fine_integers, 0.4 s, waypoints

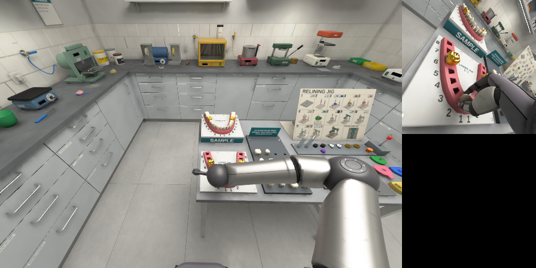R 440 -87 27, 0 0 -100, 86 -51 0, 7, tips 13 26 104, 13 52 105, 6 38 54, -8 35 48. Base. Camera 134 0 567, 74 1 -67, 2 -100 0
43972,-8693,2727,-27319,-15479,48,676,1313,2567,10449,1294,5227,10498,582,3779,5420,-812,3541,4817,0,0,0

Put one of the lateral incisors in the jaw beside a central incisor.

44024,-8684,2856,-27324,-15483,48,1107,1301,2205,10454,1282,5563,10504,580,3784,5440,-808,3533,4815,3,-4,0
